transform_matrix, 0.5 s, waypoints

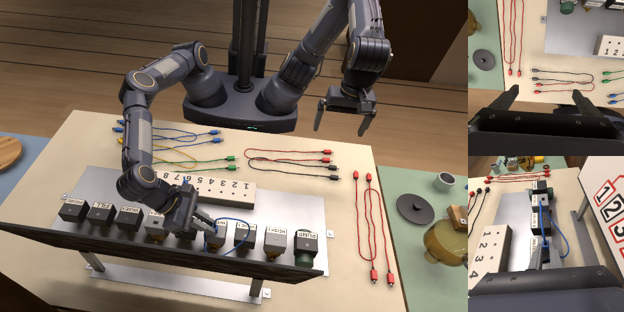R 682 -9 93, 0 72 -70, 100 0 0, 13. L 411 301 233, 0 0 -100, -1 -100 0, 110. Base. Camera 1045 82 797, -65 -7 -75, -14 99 3
right matrix: 0.002 1.000 0.005 0.682 0.699 -0.005 0.715 -0.009 0.715 0.002 -0.699 0.093; gripper: 0.013
left matrix: 1.000 -0.010 -0.002 0.411 -0.010 -1.000 -0.003 0.301 -0.002 0.003 -1.000 0.233; gripper: 0.110
base: 0.000 0.000 0.000

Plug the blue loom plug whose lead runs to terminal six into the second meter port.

right matrix: 0.005 1.000 0.001 0.682 0.710 -0.005 0.704 -0.008 0.704 -0.003 -0.710 0.092; gripper: 0.031
left matrix: 1.000 -0.009 -0.002 0.411 -0.010 -1.000 -0.002 0.301 -0.002 0.002 -1.000 0.233
